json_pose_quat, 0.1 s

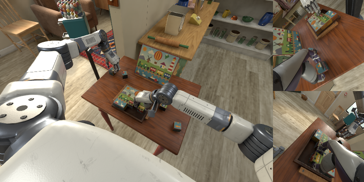R 390 178 45, 0 0 -100, -1 100 0, 33, tips 15 22 125, 24 70 125, 6 70 125, -10 43 56, -22 42 51. L 545 516 48, 0 21 -98, -1 98 21, 47, tips 15 -16 125, 24 -78 126, 7 -78 125, -10 -40 66, -22 -39 59. Camera 112 39 628, 50 31 -81, 53 -85 0
{"right": {"position": [0.390, 0.178, 0.045], "rotation": [0.001, 0.005, -1.000, 0.000], "gripper": 0.033, "thumb": [0.015, 0.022, 0.125], "index": [0.024, 0.070, 0.125], "middle": [0.006, 0.070, 0.125], "ring": [-0.010, 0.043, 0.056], "little": [-0.022, 0.042, 0.051]}, "left": {"position": [0.545, 0.516, 0.048], "rotation": [0.001, 0.003, -0.995, -0.104], "gripper": 0.047, "thumb": [0.015, -0.016, 0.125], "index": [0.024, -0.078, 0.126], "middle": [0.007, -0.078, 0.125], "ring": [-0.010, -0.040, 0.066], "little": [-0.022, -0.039, 0.059]}}

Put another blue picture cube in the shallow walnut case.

{"right": {"position": [0.391, 0.179, 0.041], "gripper": 0.020, "thumb": [0.015, 0.023, 0.125], "ring": [-0.010, 0.044, 0.056]}, "left": {"position": [0.545, 0.517, 0.035], "rotation": [0.001, 0.003, -0.994, -0.105], "gripper": 0.037, "thumb": [0.015, -0.020, 0.125], "index": [0.024, -0.072, 0.126], "middle": [0.007, -0.073, 0.125], "little": [-0.021, -0.039, 0.060]}}
